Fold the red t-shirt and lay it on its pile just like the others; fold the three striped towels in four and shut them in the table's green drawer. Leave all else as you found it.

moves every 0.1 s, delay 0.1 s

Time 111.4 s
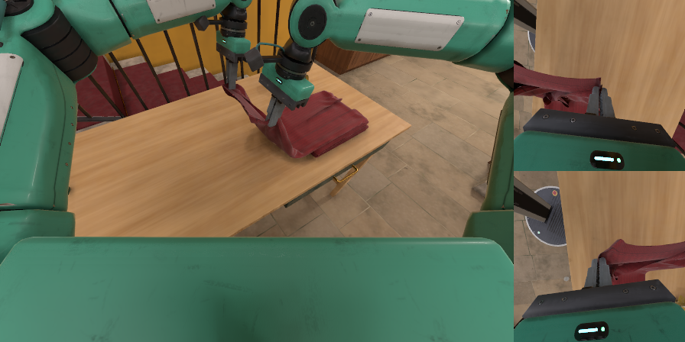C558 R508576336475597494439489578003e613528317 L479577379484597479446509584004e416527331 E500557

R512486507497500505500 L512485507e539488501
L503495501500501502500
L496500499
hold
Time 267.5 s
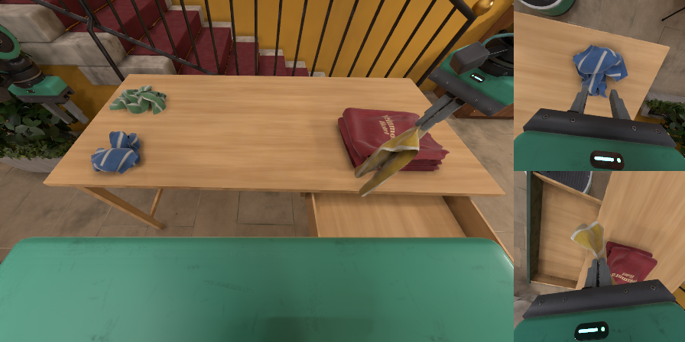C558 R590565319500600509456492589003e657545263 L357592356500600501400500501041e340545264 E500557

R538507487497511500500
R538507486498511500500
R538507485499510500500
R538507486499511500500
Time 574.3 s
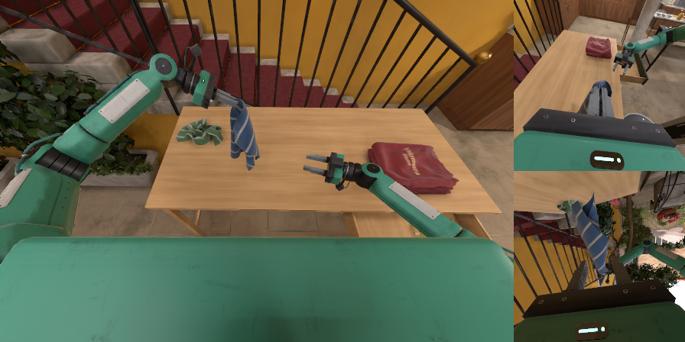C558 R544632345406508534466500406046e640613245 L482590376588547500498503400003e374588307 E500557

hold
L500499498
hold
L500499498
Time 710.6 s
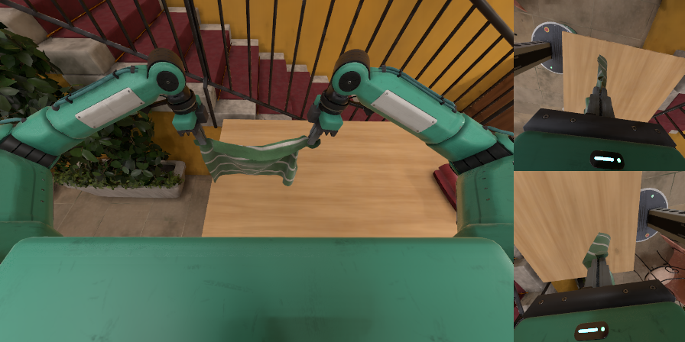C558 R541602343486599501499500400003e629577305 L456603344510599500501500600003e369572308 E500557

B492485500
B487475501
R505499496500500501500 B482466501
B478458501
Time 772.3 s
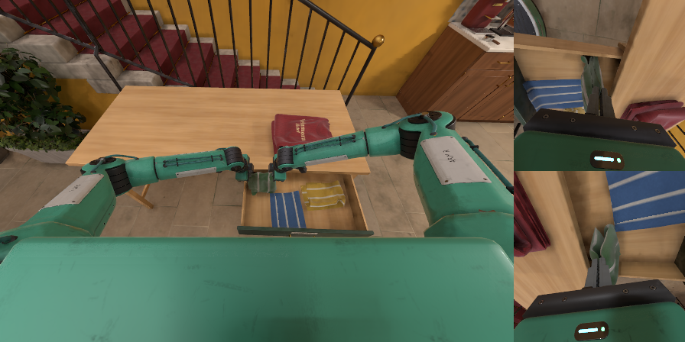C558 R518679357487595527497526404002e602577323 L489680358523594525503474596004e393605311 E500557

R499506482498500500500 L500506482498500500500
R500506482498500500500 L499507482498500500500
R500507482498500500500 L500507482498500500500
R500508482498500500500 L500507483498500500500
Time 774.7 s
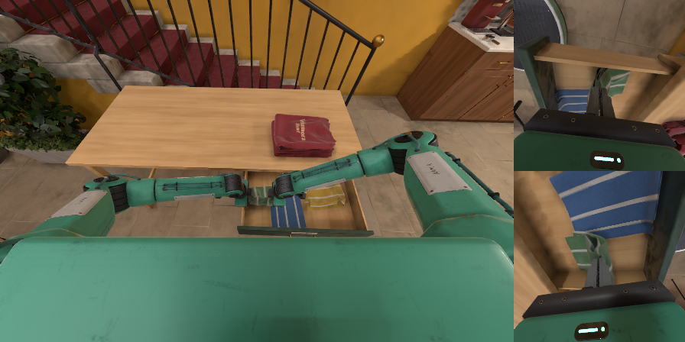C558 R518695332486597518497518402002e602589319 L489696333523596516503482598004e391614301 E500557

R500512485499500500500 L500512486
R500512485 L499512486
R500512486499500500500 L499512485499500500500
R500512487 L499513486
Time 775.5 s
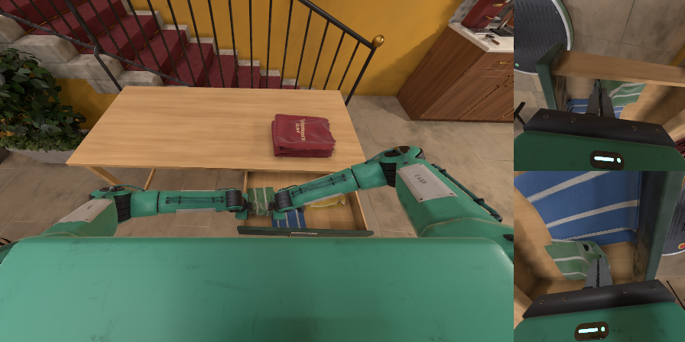C558 R517707322486598515498515401002e601599315 L488708322523596515502484599004e391620296 E500557

R500512490 L500512490
R500512490e494508498 L500511490
R500512489 L500511489
R500512489499500500500 L500512489499500500500
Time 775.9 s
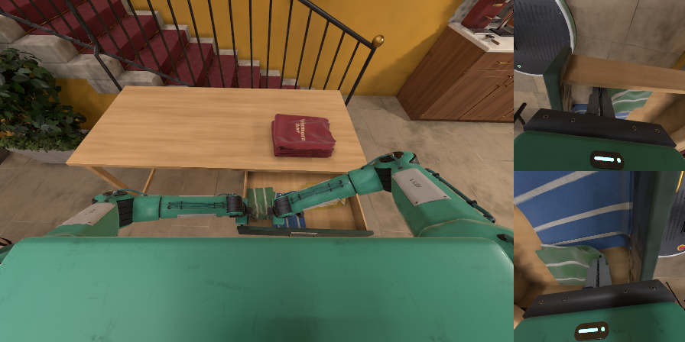C558 R517712318486598515498515401002e600603314 L488713318523596514503485599004e392623294 E500557

R500512489 L500512490
R500511490 L500511491
R500506494 L500506494
R500501498
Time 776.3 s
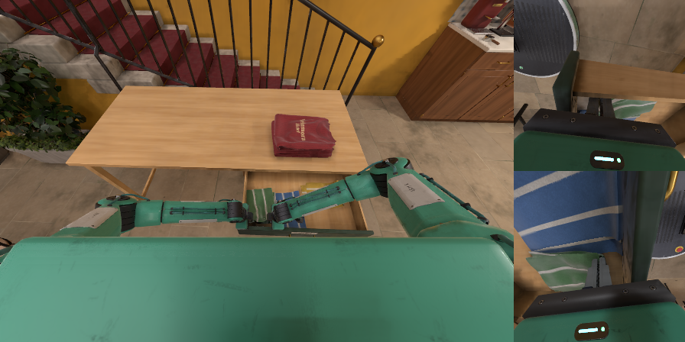C558 R517718314486598514498514401002e598607311 L488718314523596513503486599004e393626291 E500557

hold
hold
hold
R500499500500500500516 L499499500500500500514
R500499501500500500519 L500499501500500500517
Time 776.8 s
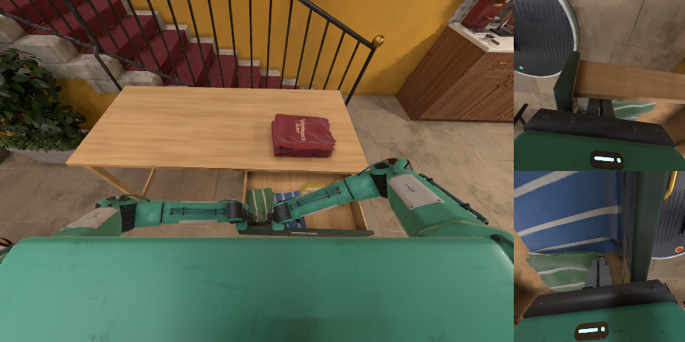C558 R517718313486598514497514401002e598607311 L488718314523596513502486599004e393626291 E500557

hold
R500497500 L500497499
R500494498 L500494498
R500492497 L500492497
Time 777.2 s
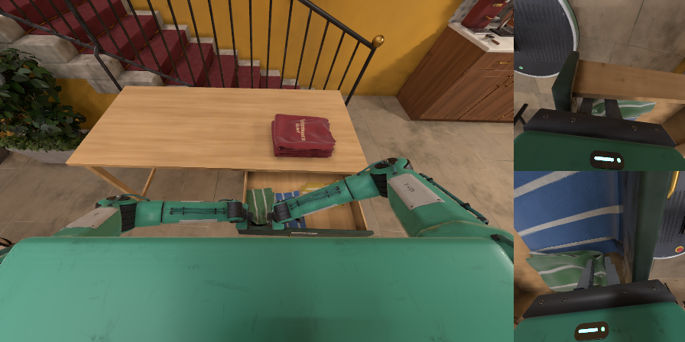C558 R517717314486598514498514401021e598607311 L488718315523596513502486599021e393626291 E500557

R500492496 L500492496
R500492496 L500492496
R500492496 L500492496
R500491496 L500491496
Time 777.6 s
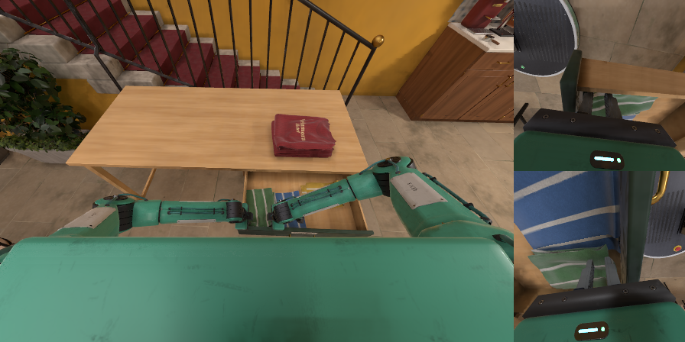C558 R517714313486598514497514401021e600606312 L488715314523596513502486599021e392625291 E500557

R500490497 L500490497
R500488497 L500488497
R500487496 L499487497
R500487497 L500486496
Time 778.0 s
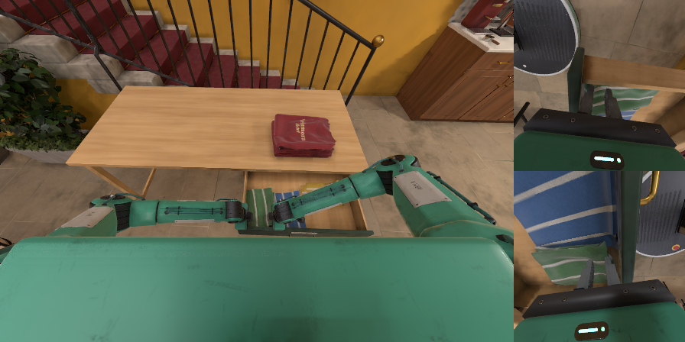C558 R517710312486598514497514401021e601604312 L488711312523596513502486599021e390624291 E500557

R500486497e501491505 L500486496
R500485498 L500485497
R500476502499500500500 L500477502499500501500
R499466507497500500503 L500467507497500501503e496484515
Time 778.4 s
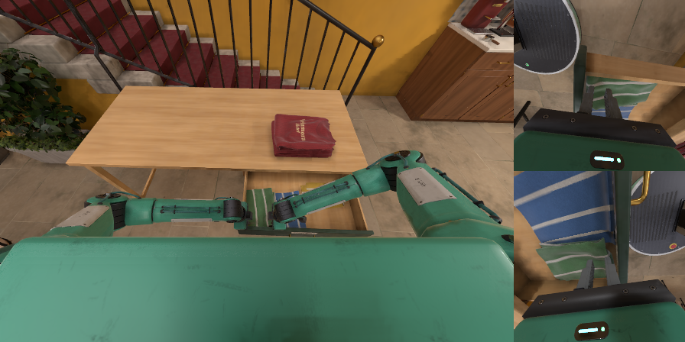C558 R517704311486598514498514401021e603601313 L488705311523596513502486599021e388622291 E500557

R499462509497500500500 L500462509497501500500e495481517
R500462510497501500500 L500462509497501500500e495482515
R500462509497501500500 L501461509497500500500e497483515
R500464508497500500500 L501464508497500500500
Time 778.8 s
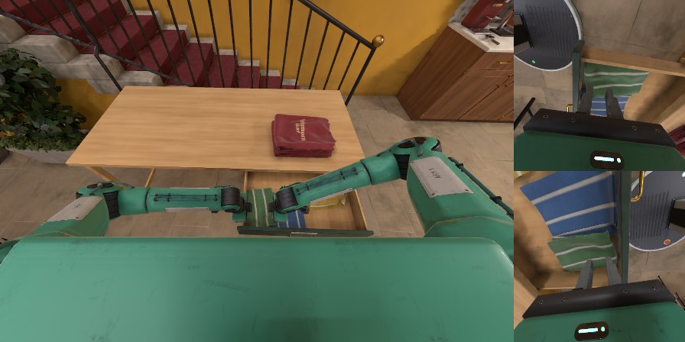C558 R517688314486598510497510401024e606590317 L488689315523597509503490599024e386615297 E500557

R500478504 L500478504
hold
R499499499
hold
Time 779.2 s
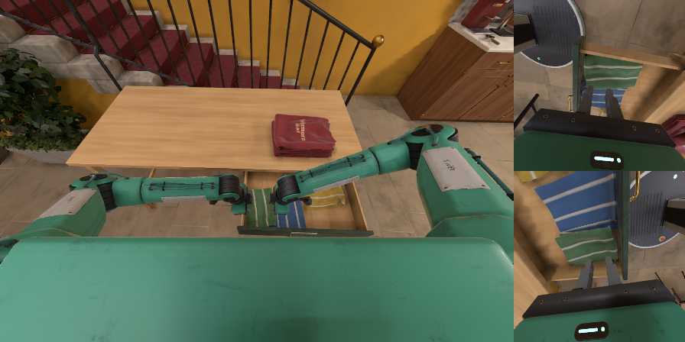C558 R517679317486599508497507400024e608583319 L488679318523597506503493600024e385611301 E500557

R502499498501500500503 L498498499500499501505
R511499488505500498500 L487492498500497502500
R520499478511500497500 L475484497499495503507
R523498473514500497500 L469481495499493503500
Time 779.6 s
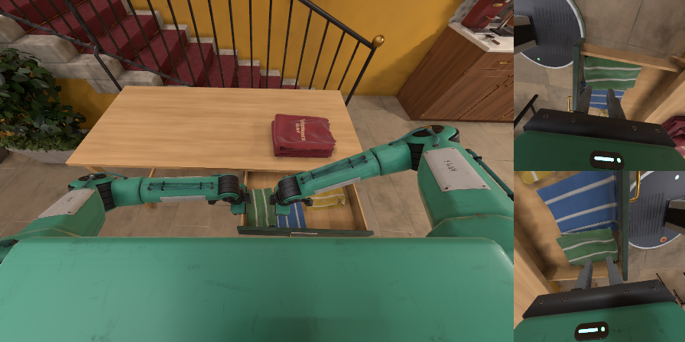C558 R519679315487599511497510401027e609583318 L486678317521597507501493600029e384610300 E500557

R524497473514500497500 L469481495499493503504
R524497474514500497500 L469482495499493504500
R524497474514500497503e516519479 L469481496499493504504
R524497473513500497500e521526469 L469481497499494504500
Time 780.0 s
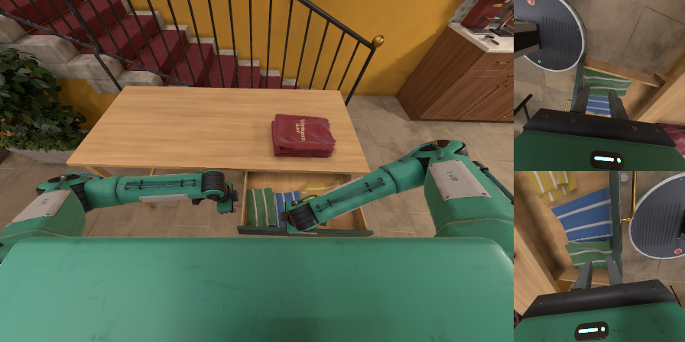C558 R531677303492594534498534406029e618592308 L471669316515599507489494599041e371602295 E500557

R523498473513500497500e520528465 L470482496499494504500
R521506474515501497500e517532461 L473487496499494504500
R519515476516501498500e514535455 L476492498500494503505
R518519476516501498500e513534451 L478494500500494503500
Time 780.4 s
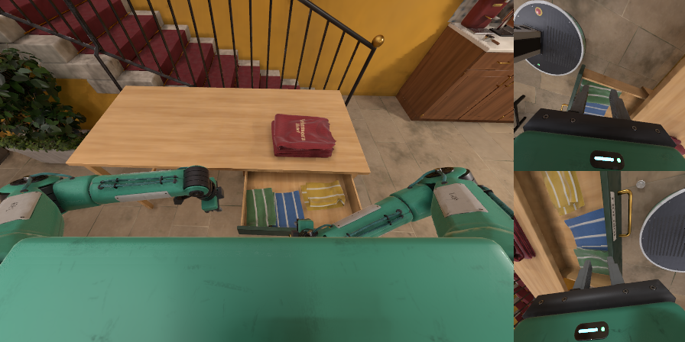C558 R539678293495586550498550413030e625602296 L459663315510599507481495598040e364596291 E500557

R517519476516501498500e511529450 L478494500499494503500
R517518476516501498500e509525451 L478494499499494503500
R517518476516501498503e506521457 L477494499500494503505
R517518476515501498500e503518460 L477494499500495504500
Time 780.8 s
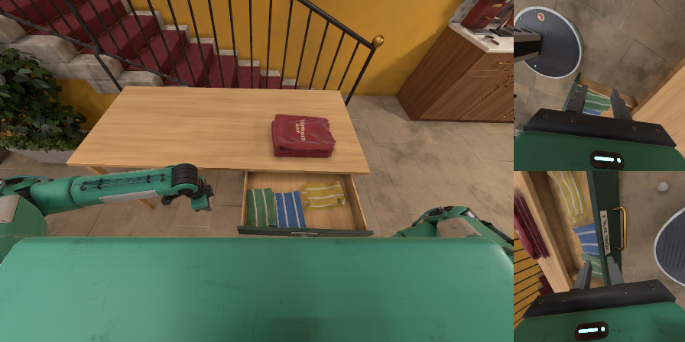C558 R548687282500570571498571430030e630618270 L448660315504600507471494596051e357591285 E500557

R515518478514501499500e502515459 L478494499500495503500
R511525486509501499500e499513468 L483496500500496502500
R506532496 L487499499500497501500
R504536502 L489500500500497500500
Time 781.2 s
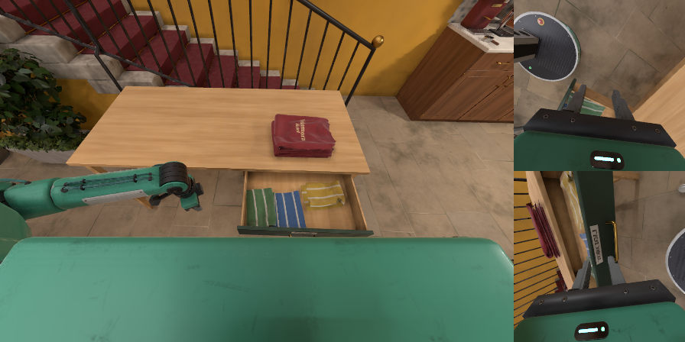C558 R553696276503558582498582442033e630623258 L440658316500600507466493594050e353588282 E500557

R503534504 L490500500
R501521501 L493499499500499500500
hold
hold
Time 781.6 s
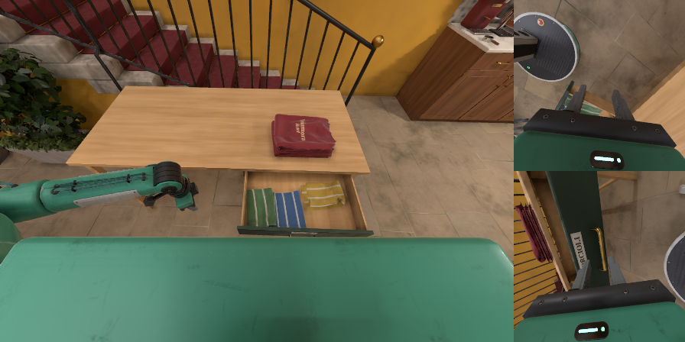C558 R554709276503557582499582443033e626627256 L436658315500600507463493593050e351585279 E500557

hold
R500504506
R500509512
R500510513e495502509
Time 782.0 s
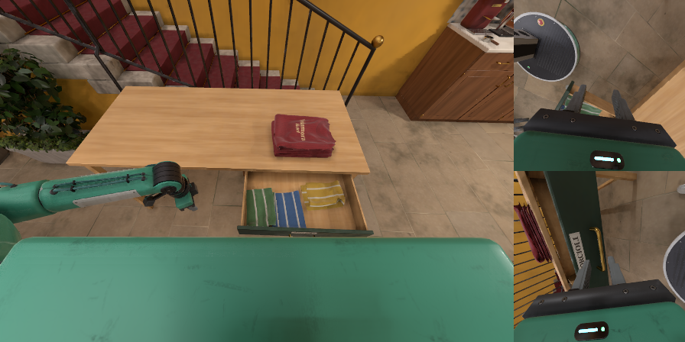C558 R554710278503557582499582443033e626627257 L436658315500600507463493593050e351585279 E500557

R500510513
R499510513
R500510513
R500510512
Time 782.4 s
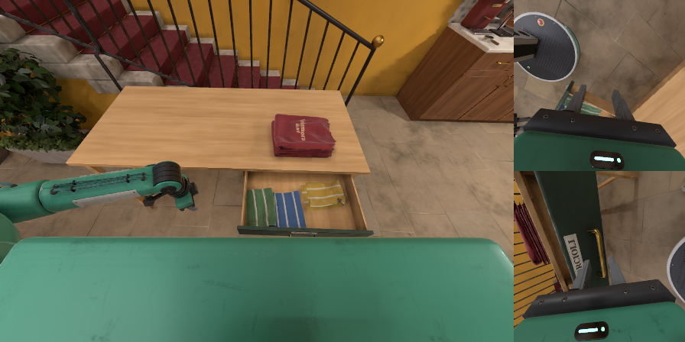C558 R554715284503557582499582443033e624628260 L436658315500600507463493593050e351585279 E500557

R500510513
R499510513
R500509512
R500505507
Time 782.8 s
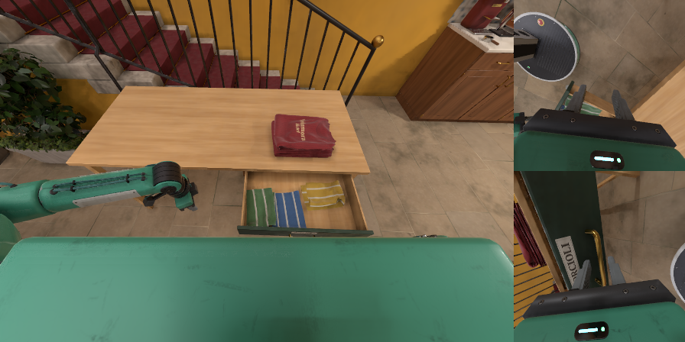C558 R554719290503557582499582443033e622629262 L436658315500600507463493593050e351585279 E500557

R500501502
hold
R500499499500500500467
hold
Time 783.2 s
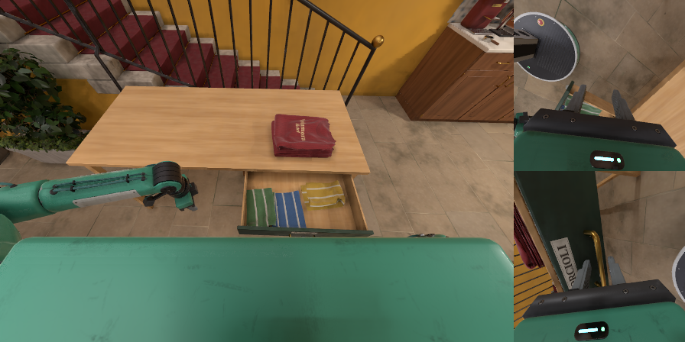C558 R554721292503558582499582442033e621629262 L436658315500600507463493593050e351585279 E500557

hold
hold
R500498500501499500500
hold
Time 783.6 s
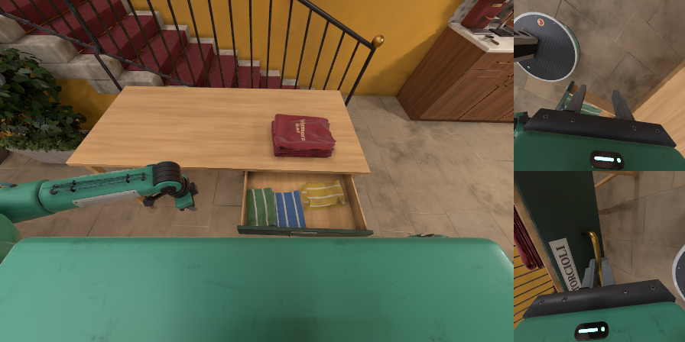C558 R554721291503558581497581442010e621629262 L436658315500600507463493593050e351585279 E500557

hold
R500499503
R500500506
R500500510e498499508
R500500513e498498510
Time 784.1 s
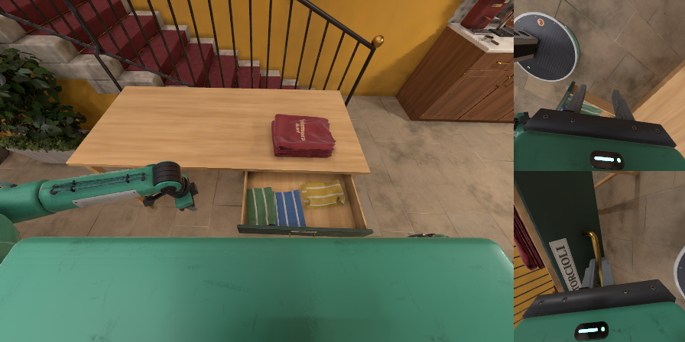C558 R554721293502558582497582442010e621629263 L436658315500600507463493593050e351585279 E500557

R500500517
R500500519
R500500523
R500500525
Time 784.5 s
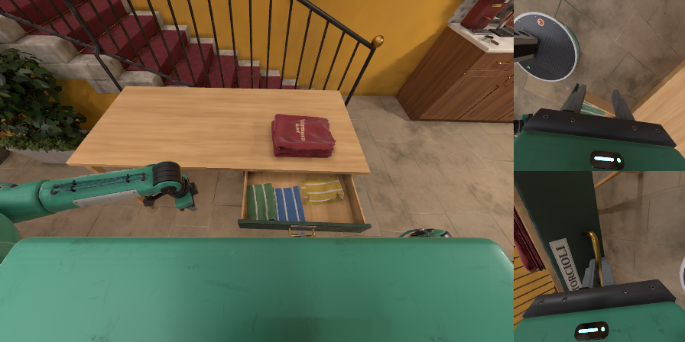C558 R554721300502558582497582443010e621628266 L436658315500600507463493593050e351585279 E500557

R500500526
R500500526e497496514
R500500526e496496515
R500500527e496497513
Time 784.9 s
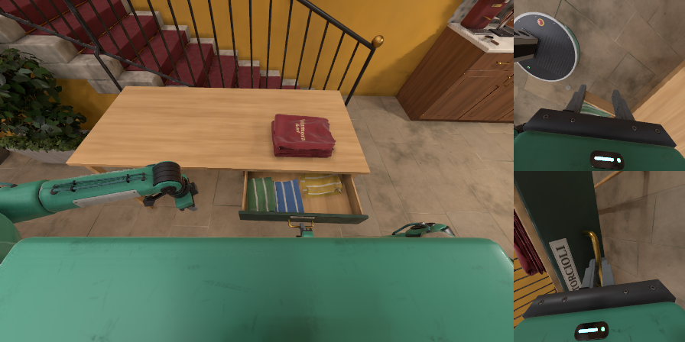C558 R554721311502558582497582443010e621626271 L436658315500600507463493593050e351585279 E500557

R500500526e496497512
R499500526
R499500526
R499500526500499499500
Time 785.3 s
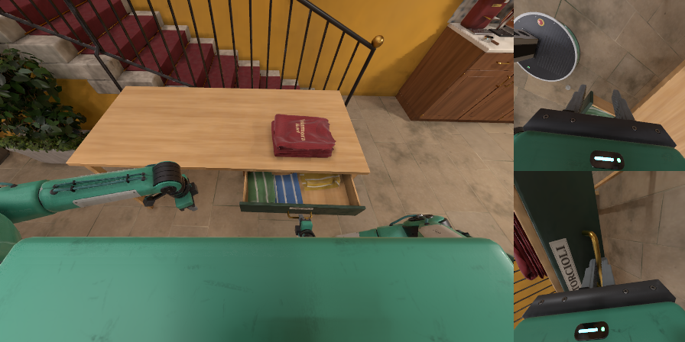C558 R555721323502557582497582443010e620624275 L436658315500600507463493593050e351585279 E500557

R499500525
R499500526e494498513
R499500526e493497514
R499500526e492498513
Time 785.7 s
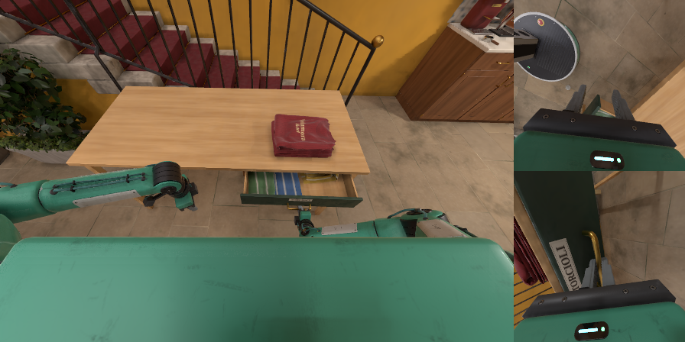C558 R555721334502557582497582443010e618623280 L436658315500600507463493593050e351585279 E500557

R498500526
R498500525
R498500525
R498500525
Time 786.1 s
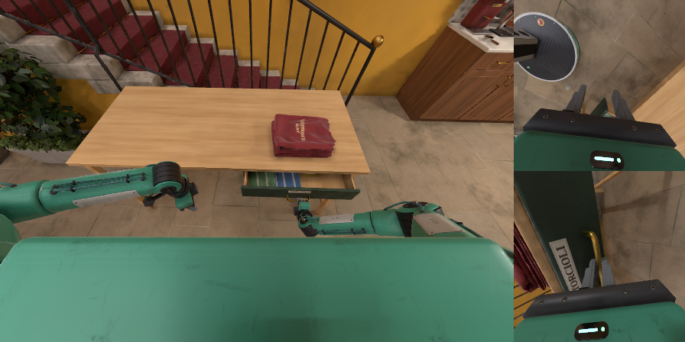C558 R556721347502557582497582443010e615622285 L436658315500600507463493593050e351585279 E500557

R498500525
R498500526e489498514
R498500525e488498514
R498500525e489499512
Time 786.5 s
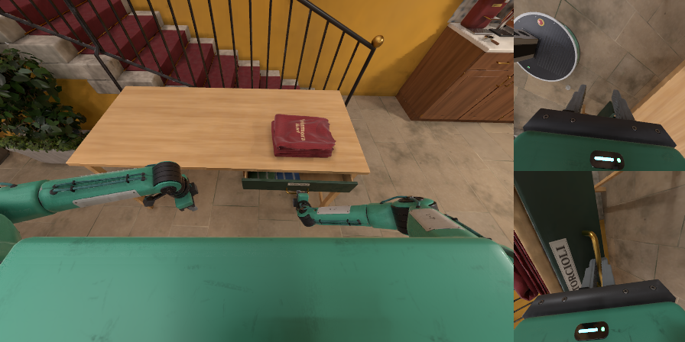C558 R556721357502557582497582443010e613621288 L436658315500600507463493593050e351585279 E500557

R497500521e490500510
R497500518e490500509
R497500514
R497500512
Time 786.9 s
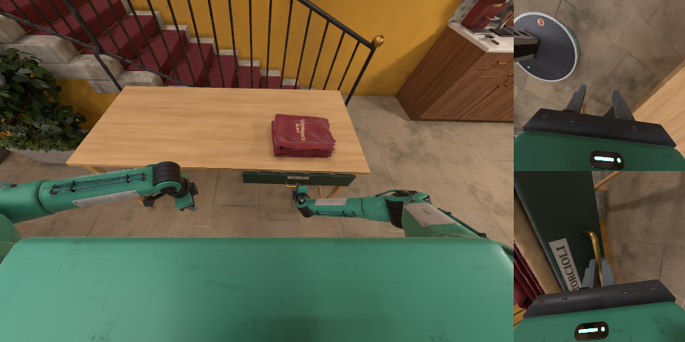C558 R556721368502557582497582443010e609620293 L436658315500600507463493593050e351585279 E500557

R497500509
R497500508
R496500505
R496500504
